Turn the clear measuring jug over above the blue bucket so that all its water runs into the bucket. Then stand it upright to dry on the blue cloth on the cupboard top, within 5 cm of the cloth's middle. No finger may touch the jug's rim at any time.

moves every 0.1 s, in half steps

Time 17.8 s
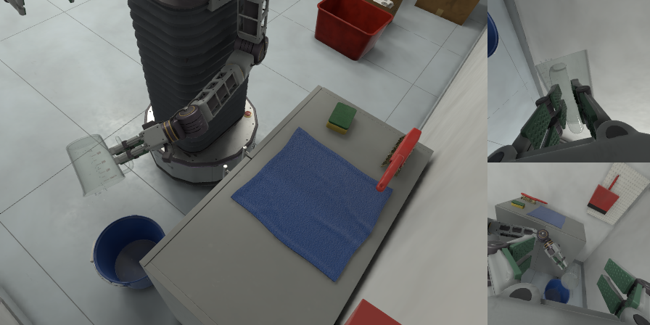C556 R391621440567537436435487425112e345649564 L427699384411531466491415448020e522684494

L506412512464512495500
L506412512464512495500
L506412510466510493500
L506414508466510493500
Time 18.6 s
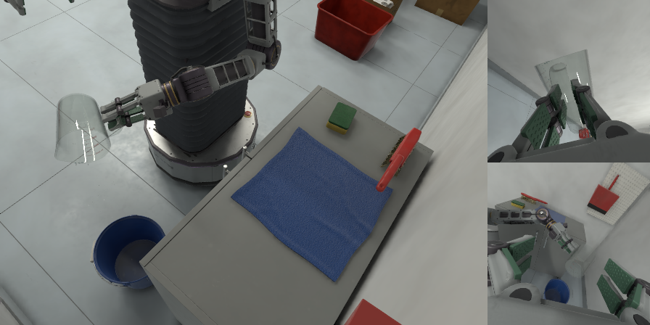C556 R391621440567537436435487425112e345649564 L429662387409522465475403502020e533683486

L516424497464508493500
L530438495464506495500
L546454492464506495500
L566474490464504493500
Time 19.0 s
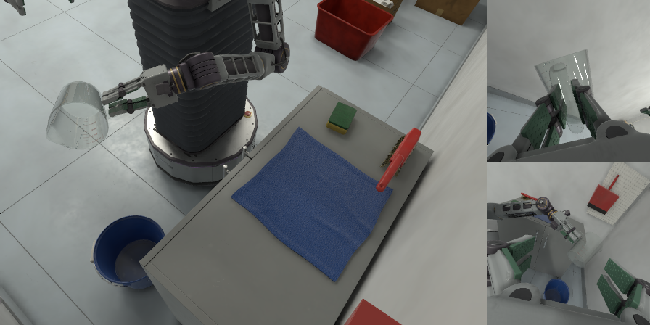C556 R391621440567537436435487425112e345649564 L435649386408518464471409530020e541681480

L584494485464500493500
L595508482466498493500
L601514480466496491500e548476544
L603518480466494491500e532480553
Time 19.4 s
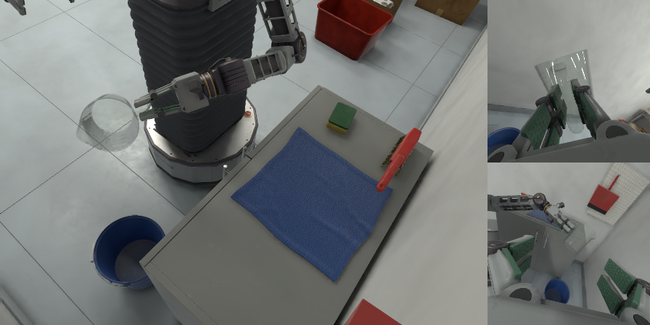C556 R391621440567537436435486425112e345649564 L455649382410514460464423553020e555676487

L601518480466492491500e520484555
L599516480466488489500e508488552
L599516480466486489500e498492550
L597516480468484487500e490496546
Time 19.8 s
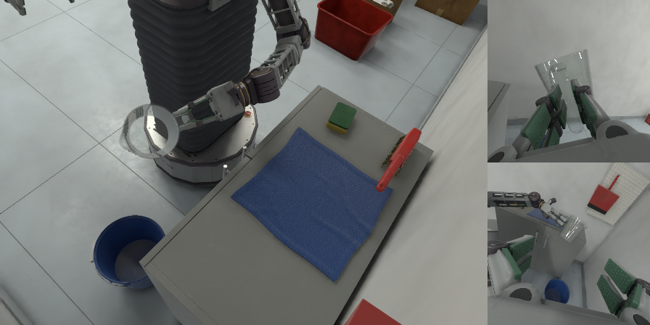C556 R391621440567537436435486425112e345649564 L478653378414510450454443568020e558672499

L595512481470484487500e481500541
L591510483470482487500
L591510485471480485500
L590508485473478483500
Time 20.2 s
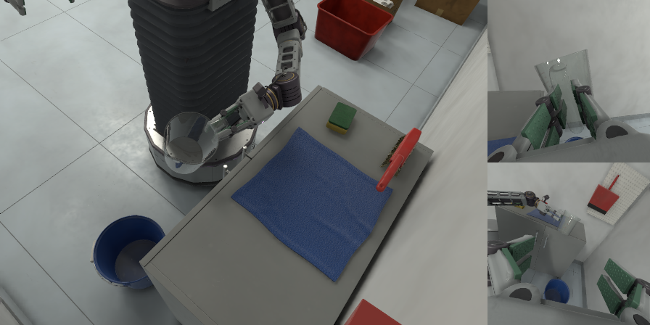C556 R391621440567537436435486425112e345649564 L498656374422507437439465572020e554672508

L590506485475478483500
L588506487477478481500
L588502489479476481500
L588500491483474483500
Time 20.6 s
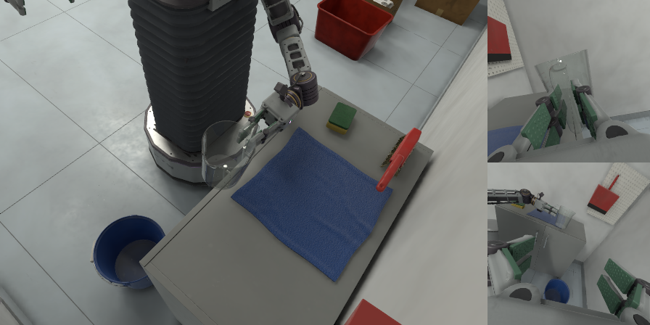C556 R391621440567537436435487425112e345649564 L518657371435505424424488564020e550672513

L588500493487472484500
L590498495492468490500
L588496497496464494500
L584498499498462498500
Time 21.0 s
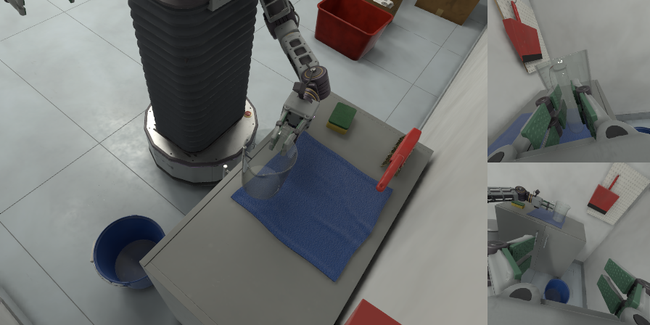C556 R392621440567537436435486425112e345649564 L538658369455506411411499545020e547671518

L580498499498462500500
L574504497498466500500e476506509
L566510498500470500500e476508503
L558522498500478502500
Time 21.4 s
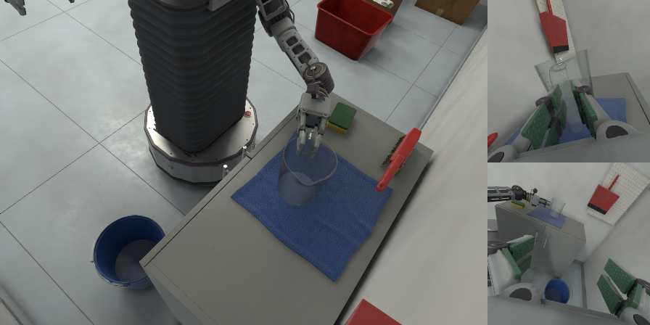C556 R391621440567537436435487425112e345649564 L555659368480506402402500520020e542671521

L548530496498484502500
L536536497
L524534499500496500500
L516526499
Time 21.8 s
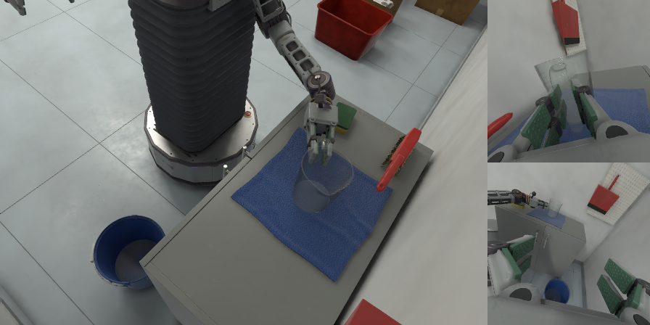C556 R392621440567537436435486425112e345649564 L563667367487505401401500513020e540673520

L508516502
L502508502
hold
hold
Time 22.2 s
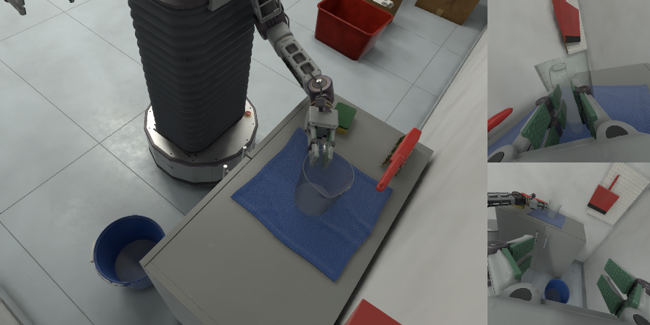C556 R391621440567537436435486425112e345649564 L564669367487504401401500513020e538674519

hold
L502498502500500500500
hold
hold
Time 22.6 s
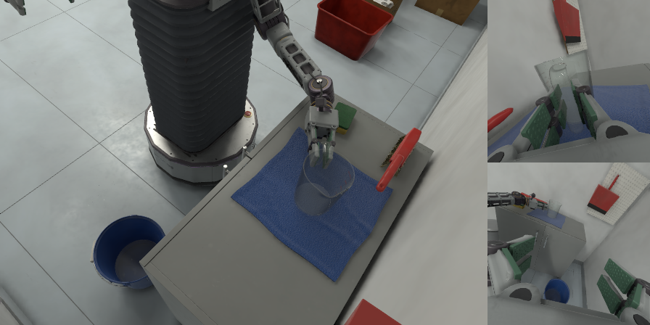C556 R391621440567537436435487425112e345649564 L564669367487504401401500513020e538674519

hold
hold
hold
hold
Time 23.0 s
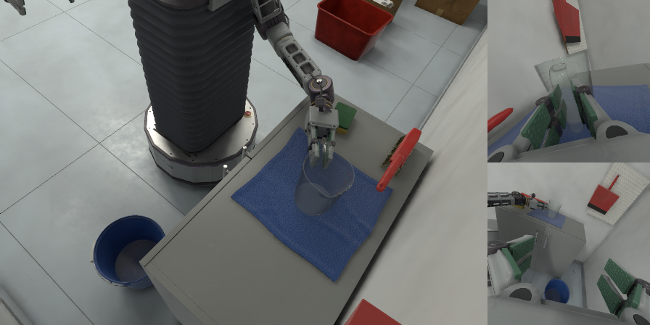C556 R391621440567537436435486425112e345649564 L564669367487504401401500513020e538674519

hold
L502496502500500500527
L502498502
hold
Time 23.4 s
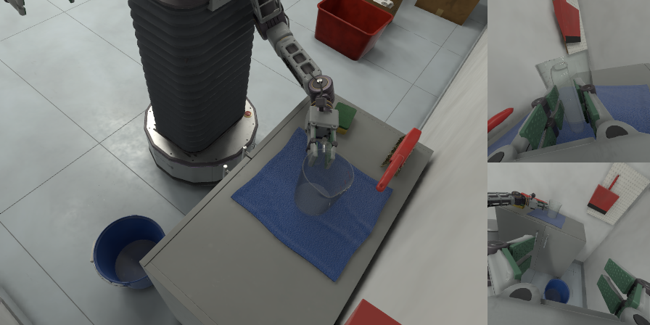C556 R391621440567537436435486425112e345649564 L564669367487504401401500513039e538674519

hold
L500496502500500500505
L500496508
L501496518502500500514
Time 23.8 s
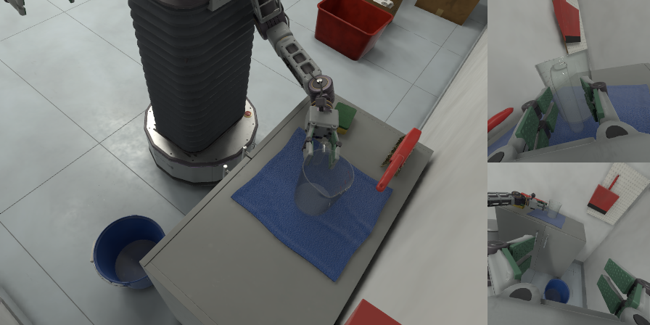C556 R391621440567537436435486425112e345649564 L564669368487504401401500513052e538674519

L505492532504502498500
L512484546506506498523
L518472555508514498500
L524464559512520496524
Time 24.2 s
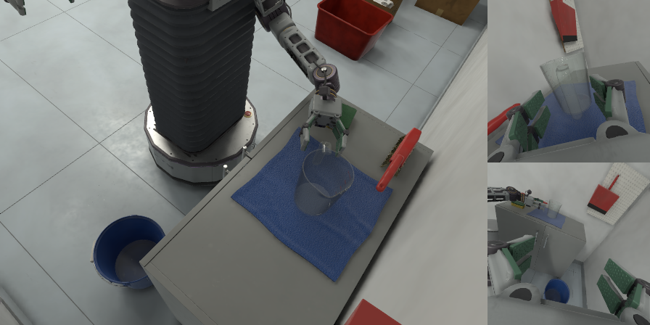C556 R391621440567537436435486425112e345649564 L566666377482509402402501518083e541669527

L528460557516524495500
L530458553520528493517
L528460547520528493500
L523466539518524495507
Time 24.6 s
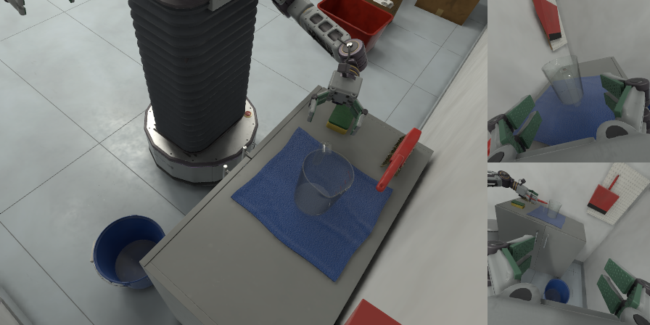C556 R391621440567537436435486425112e345649564 L572658389465524409407501536108e555657533

R500498502 L517472529512518498500e538474499
L511480520506514498500e518494491
L506488510504508498500e508502492
hold
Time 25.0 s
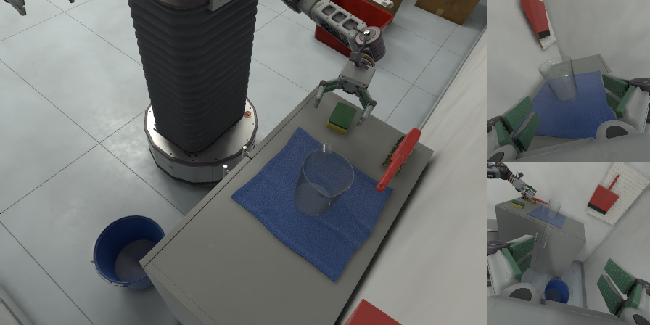C556 R391621440567537436435486425112e345649564 L575654393457531415411500546112e560654533

hold
hold
hold
hold
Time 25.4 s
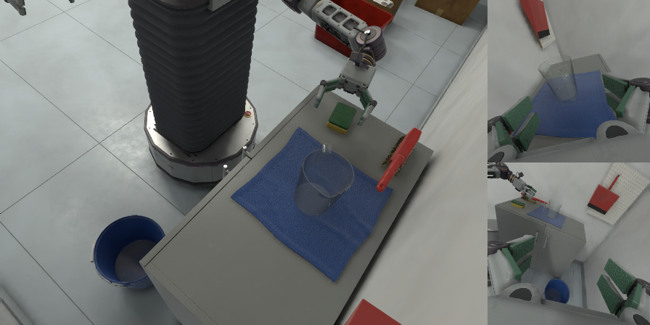C556 R391621440567537436435486425112e345649564 L575654393457531415411500546112e560654532

hold
hold
hold
hold
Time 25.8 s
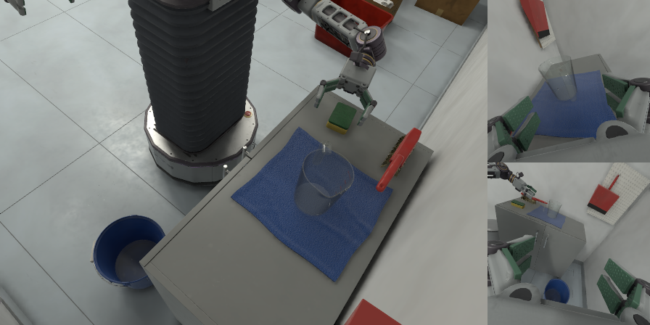C556 R391621440567537436435486425112e345649564 L575654393457531415411500546112e560654532

hold
hold
hold
hold
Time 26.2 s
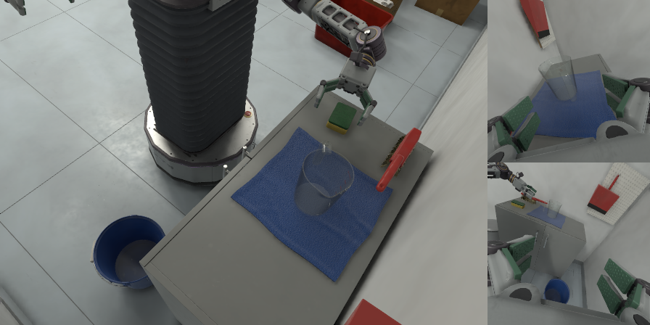C556 R391621440567537436435486425112e345649564 L575654393457531415411500546112e560654532

hold
hold
hold
hold
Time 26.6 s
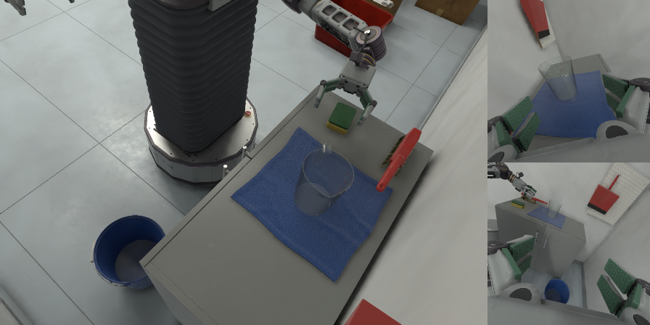C556 R391621440567537436435486425112e345649564 L575654393457531415411500546112e560654532

done
